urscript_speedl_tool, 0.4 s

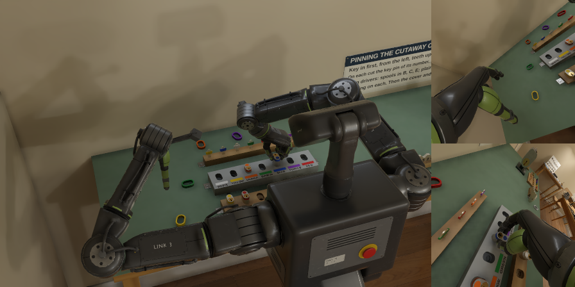R 158 1136 1340, 1 100 -1, 96 0 29, 14, tips 14 33 124, 23 62 125, 7 62 125, -10 43 56, -22 42 51. L -185 968 1089, 0 100 0, 29 0 -96, 96, tips 15 12 123, 24 -105 124, 6 -106 125, -10 -40 66, -21 -39 59. Base. Camera 1998, -2 63 78, 100 4 0

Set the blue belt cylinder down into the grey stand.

speedl(in_tool([0.000, 0.001, 0.001, 0.00, 0.00, 0.00]), a=5) # right
rq_move(201) # right
set_thumb([-0.002, -0.041, 0.012]) # right
set_index([0.003, 0.027, 0.007]) # right
set_middle([0.003, 0.026, 0.007]) # right
set_ring([0.000, 0.000, 0.000]) # right
set_little([0.000, 0.000, 0.000]) # right
speedl(in_tool([0.000, 0.000, 0.000, 0.00, 0.00, 0.00]), a=5) # left
rq_move(0) # left
set_thumb([0.000, 0.000, 0.000]) # left
set_index([0.000, 0.000, 0.000]) # left
set_middle([0.000, 0.000, 0.000]) # left
set_ring([0.000, 0.000, 0.000]) # left
set_little([0.000, 0.000, 0.000]) # left
set_base([0.000, 0.000, 0.000])
